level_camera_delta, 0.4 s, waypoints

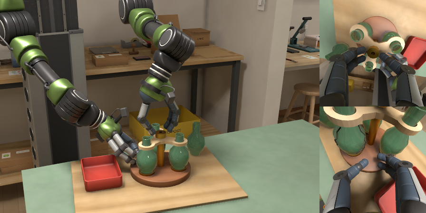R -66 516 954, 71 61 -35, -24 -25 -94, 20, tips 0 -19 145, 12 18 147, -12 18 146. L 4 416 936, 10 99 5, -90 11 -42, 30, tips 0 24 145, 12 -24 146, -12 -23 146. Base. Camera 561, 0 35 94, 100 -1 0

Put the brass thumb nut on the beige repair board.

R498507501500500501508t500491502i500500500m500500500 L499500500500619501502t500501500i500500500m500500500 B500500500
